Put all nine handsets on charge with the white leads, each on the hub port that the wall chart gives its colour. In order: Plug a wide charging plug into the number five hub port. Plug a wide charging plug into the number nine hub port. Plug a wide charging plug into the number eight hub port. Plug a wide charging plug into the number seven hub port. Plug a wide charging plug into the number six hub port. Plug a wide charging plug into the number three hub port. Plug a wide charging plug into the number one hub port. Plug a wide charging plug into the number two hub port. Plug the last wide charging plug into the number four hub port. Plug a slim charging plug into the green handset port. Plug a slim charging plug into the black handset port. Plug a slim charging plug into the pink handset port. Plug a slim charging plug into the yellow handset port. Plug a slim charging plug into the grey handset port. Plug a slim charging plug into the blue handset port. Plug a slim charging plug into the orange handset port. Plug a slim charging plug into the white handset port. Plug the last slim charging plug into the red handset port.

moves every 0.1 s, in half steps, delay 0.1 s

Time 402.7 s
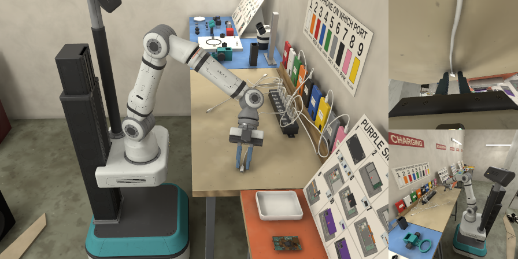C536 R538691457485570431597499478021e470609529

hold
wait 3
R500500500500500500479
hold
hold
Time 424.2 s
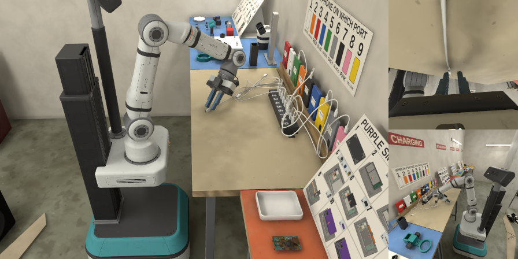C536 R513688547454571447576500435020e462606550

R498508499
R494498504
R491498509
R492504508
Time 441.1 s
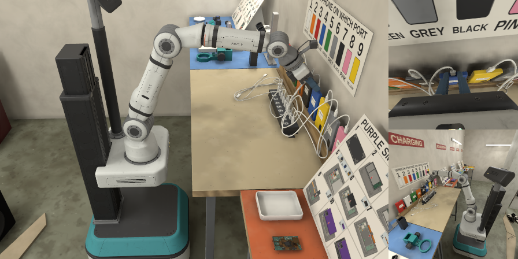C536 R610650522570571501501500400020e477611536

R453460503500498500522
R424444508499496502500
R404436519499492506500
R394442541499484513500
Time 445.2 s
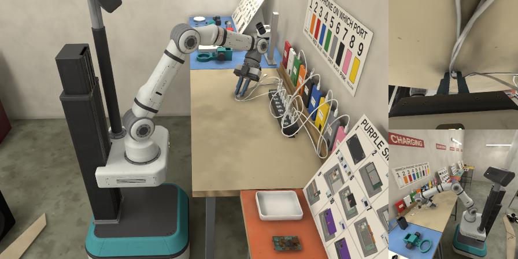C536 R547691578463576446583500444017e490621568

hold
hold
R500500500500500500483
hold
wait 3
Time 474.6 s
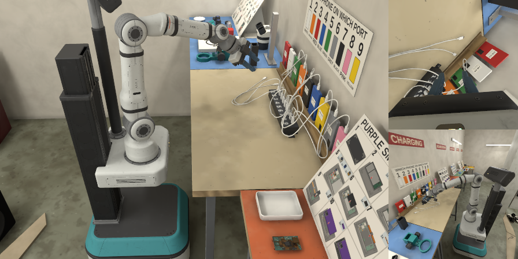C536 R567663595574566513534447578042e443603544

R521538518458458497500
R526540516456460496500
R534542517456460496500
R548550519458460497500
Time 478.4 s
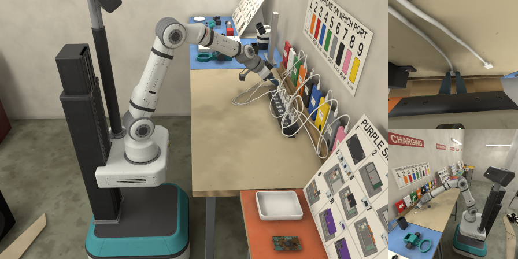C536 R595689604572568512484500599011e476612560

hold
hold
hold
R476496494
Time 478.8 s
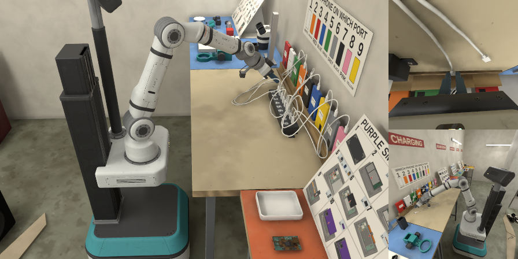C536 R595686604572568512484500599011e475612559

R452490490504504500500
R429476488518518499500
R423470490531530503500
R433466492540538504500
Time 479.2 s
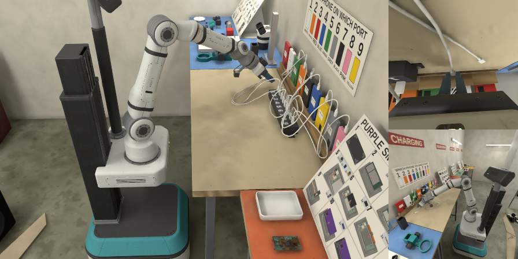C536 R586684602573567512489494599011e467608556

R450466495542542503500
R462466501542544503500
R469466501542542503500
R475466502544542504500
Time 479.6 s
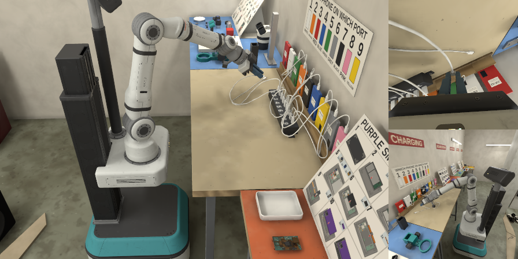C536 R574677601574566510519465592011e456605552

R479464504544542504500
R481460504542542503500
R482460505542542503500
R485460504542544503500
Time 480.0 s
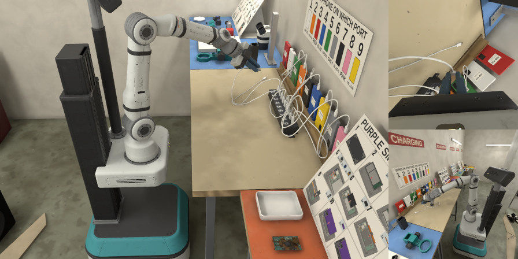C536 R569669602575566508545440566011e450604549

R489458504542544503500
R493456506542542503500
R499456506543542502500
R504458506543542502500
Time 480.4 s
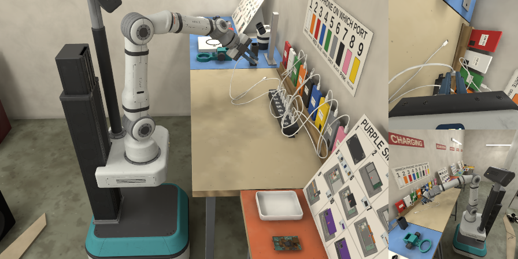C536 R567660603575566505562427527011e448604548

R508458508542542503500
R513458510542542503500
R519460511542542503500
R524464511543542502500
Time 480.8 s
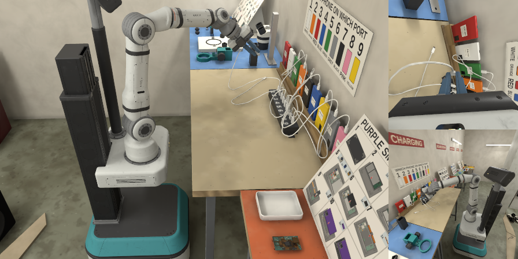C536 R568651604574567503566427483011e449604549

R530468511543542502500
R535472511543542502500
R537478510542542503500
R538482508543542502500
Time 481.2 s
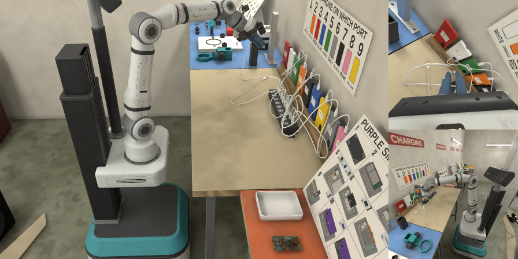C536 R574644607573568501556441442011e455605553

R541486507543542502500
R544488504543542502500
R550492505544542504500
R559494504542542503500
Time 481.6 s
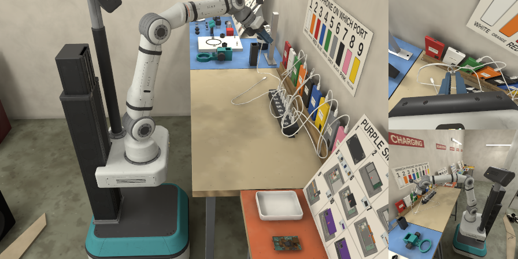C536 R583641609571570500533466412011e464607558

R568498504540540503500
R580508503532532501500
R585520501522522499500
R569528502512510499500
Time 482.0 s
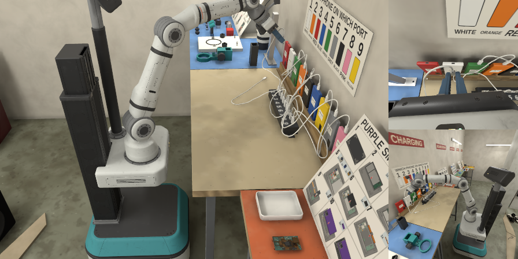C536 R597640610569572501507494400011e478613564

R541526501
R518514499
hold
hold
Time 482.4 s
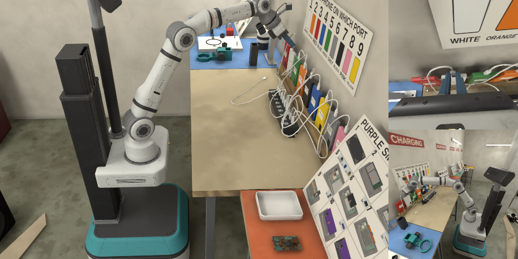C536 R608646610569572501502500400011e486618566

hold
hold
hold
hold
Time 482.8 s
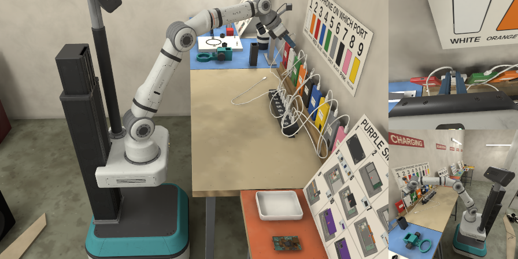C536 R608646610570572501502500400011e486618566

hold
hold
hold
hold
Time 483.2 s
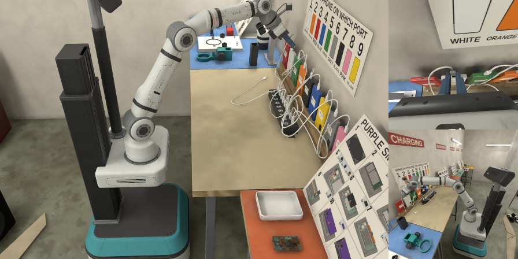C536 R608646610570572501502499400011e486618566

R498502499
R498508499
R498510499
R500512500
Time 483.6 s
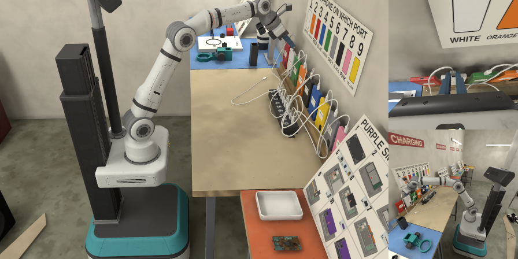C536 R608646610570572501503500400011e486618566

R500512500
R500512500
R499512502
R499514502
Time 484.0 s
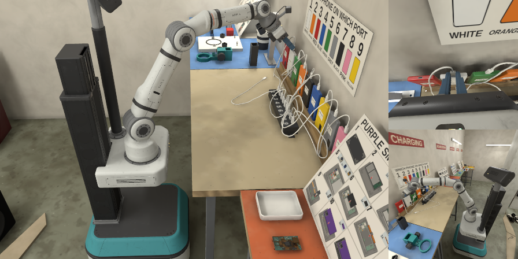C536 R608649610570571501503500400011e485618566

R500516500
hold
R502514501
hold
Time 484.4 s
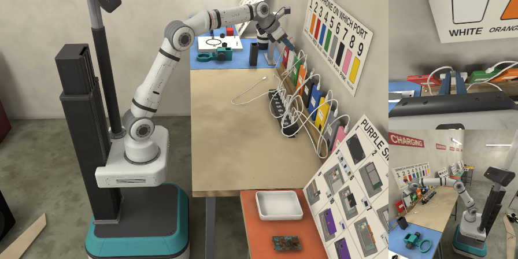C536 R608649610571571502502500400011e485617566

hold
R502516501
R502520501
R502524501
R502528501
R502530501
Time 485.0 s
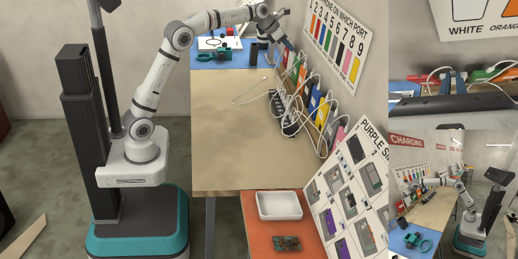C536 R608650610571570502503500400011e484617566

R500532500
R504502502500500500500
R504502502
hold
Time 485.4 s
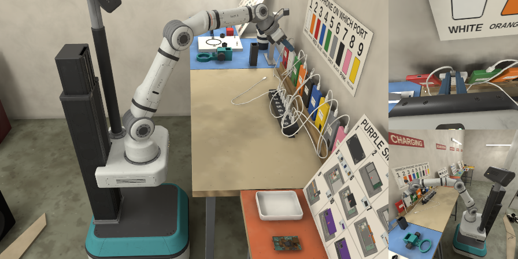C536 R608650610572569502503500400011e484617565

hold
hold
hold
R500502500500500500510
R500502500500500500509
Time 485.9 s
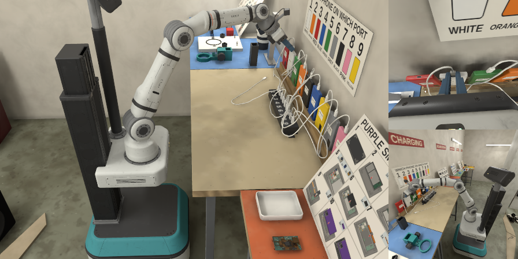C536 R608650610572569502502500400011e484617565

hold
hold
hold
R488490501
R471474500
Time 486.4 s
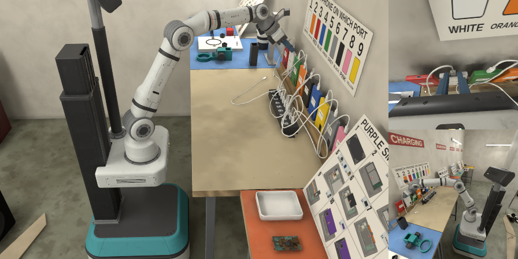C536 R608650610572570502502500400020e484617565

R444456499505506502500
R420444497515514506522
R412446496526524511500
R419462495535532515500
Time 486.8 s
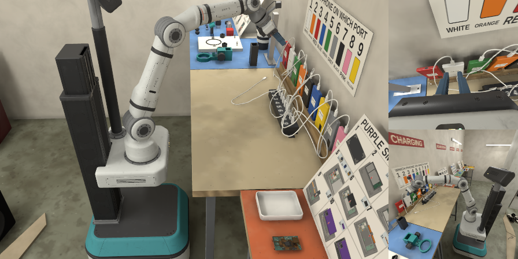C536 R592639609569572502493510401020e473611561

R433480494539538520500
R442492492541540521500
R449502491542540519500
R450510489542540519500
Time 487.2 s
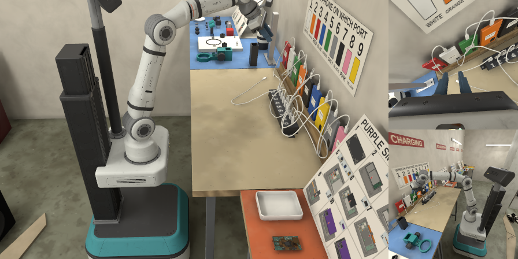C536 R579637607559580507463535414032e466608557

R452518490542540519500
R457526489539538520500
R462532487539538520500
R466536487542540519500
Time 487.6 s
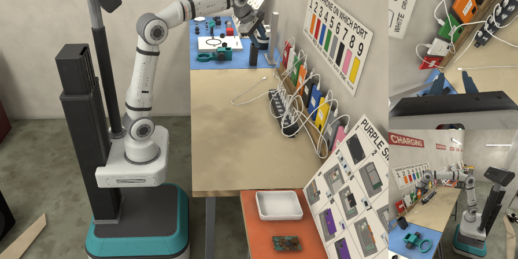C536 R571641605552584515438549438042e461606554

R470540489542540519500
R474544490540538518500
R480548491540538518500
R487548494540540518500
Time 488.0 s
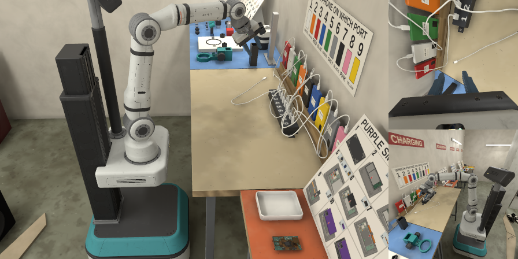C536 R565650603546585527418552476042e454604549

R495550498542540519500
R502552501542538519500
R507550503540538518500
R512550508540538518500
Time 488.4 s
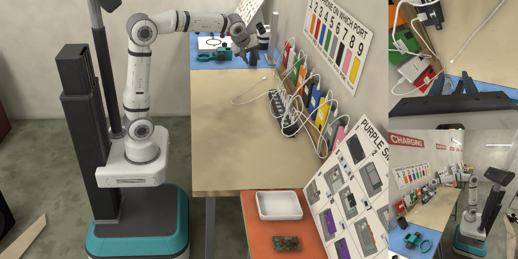C536 R564661602544581539410541516042e452604547

R517550510540540518500
R525550513540540518500
R534554522540538518500
R544564533540536518500
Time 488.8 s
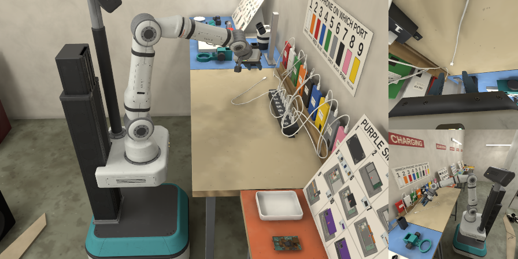C536 R569672605546574549416518551042e456605547

R554562546532528512500
R556554556517516505500
R548538554505506502500
R535522549
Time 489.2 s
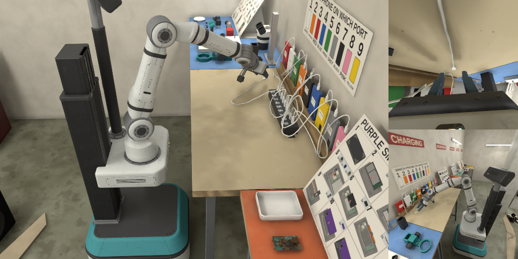C536 R580684615549568554426500567042e469608553

R519508530
R507500514
hold
hold
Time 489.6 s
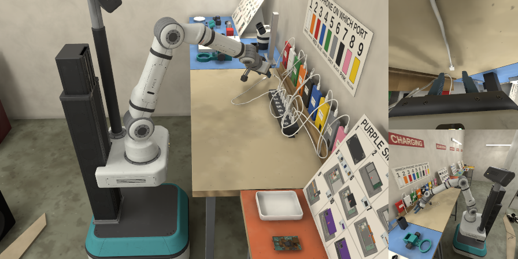C536 R584686621549568554426500567042e475611556

R500500500500500500477
R499502497
R500504496
R500506496
R501510498
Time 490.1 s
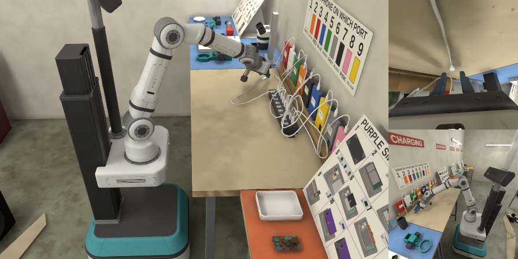C536 R584687620549568554426500567022e475611556

R500510500500502500500
R500510500
R498510499
R500512500
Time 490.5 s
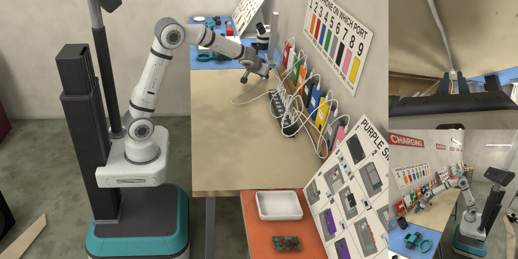C536 R584689620549568554426500568019e476611557

R500512500
R500500500
hold
hold
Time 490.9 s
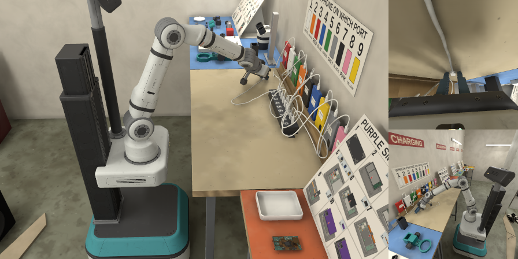C536 R584690620549568554426500568019e476611557

hold
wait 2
R500500500500500500481
hold
hold
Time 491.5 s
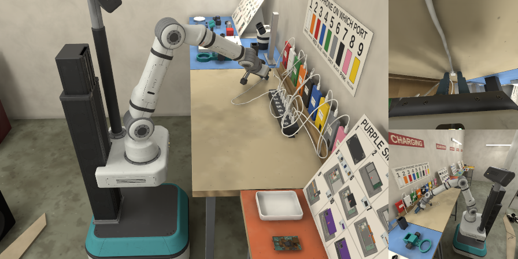C536 R584690620549568554426500567013e476611557

hold
R500498500
R500486500
R500474500
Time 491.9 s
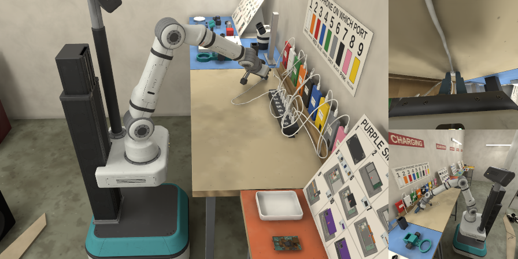C536 R584690620549568554426500567011e476611557

R500478500
hold
hold
hold
R500478500498498499500
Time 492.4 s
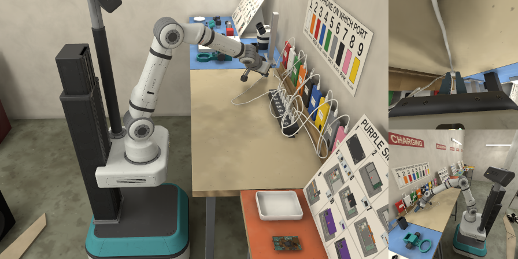C536 R584686620549568554426500567011e475611556

R500454500495494498500
R500436500482482492500
R502434501469470486500
R504440500462462483500
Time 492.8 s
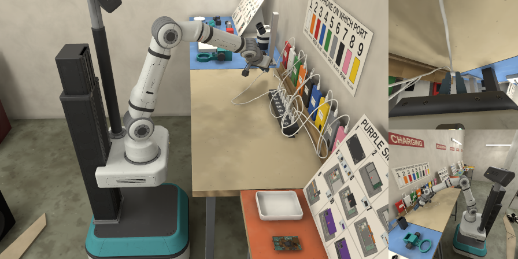C536 R584678620548570553422506562011e473610556

R504450500460460482500
R504458502459460484500
R503460503459460484500
R503462503460458482500
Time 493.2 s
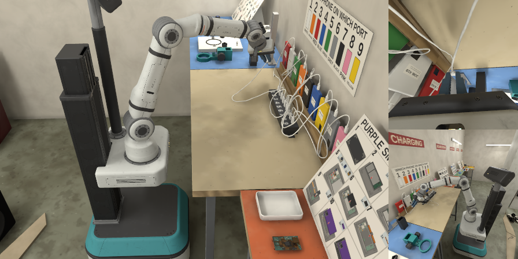C536 R584666620543579543410534528011e475611558

R503462503460458482500
R502460505460460482500
R504462506460460482500
R503464508460460482500
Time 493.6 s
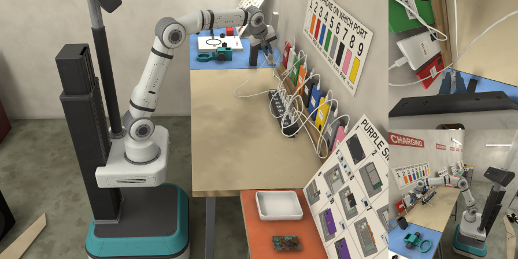C536 R585658621543584533412548493011e477612560

R503462508460460482500
R502462510459460484500
R502462510459460484500
R503464512462460483500
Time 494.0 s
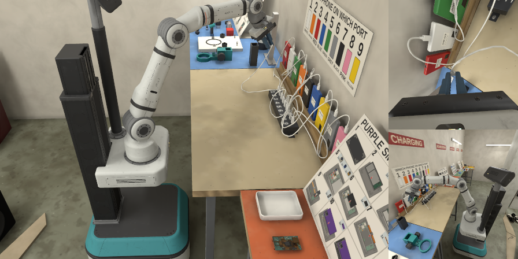C536 R585651623546586520427550453011e479614565

R504464515460460482500
R510468517460460482500
R514472522460460482500
R522480521460460482500
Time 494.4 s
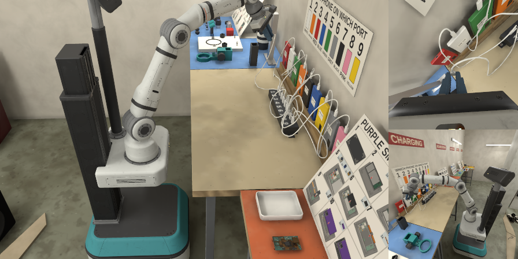C536 R586643626553584510453539421011e481616570

R529486519460460482500
R537492516460458482500
R546496514462460483500
R561508512469468486500
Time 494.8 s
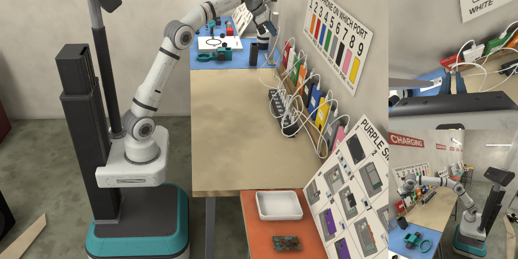C536 R592640630562578503484517403011e484620575

R571520508478478490500
R559526504487488494500
R537526501
R515514500
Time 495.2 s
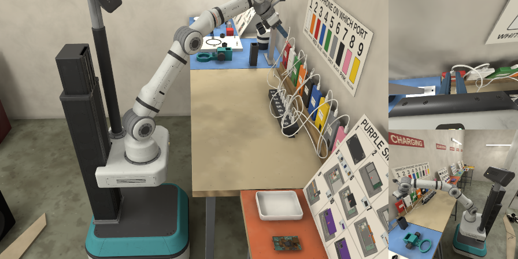C536 R605644632568574501502499400011e493628580

hold
hold
hold
hold
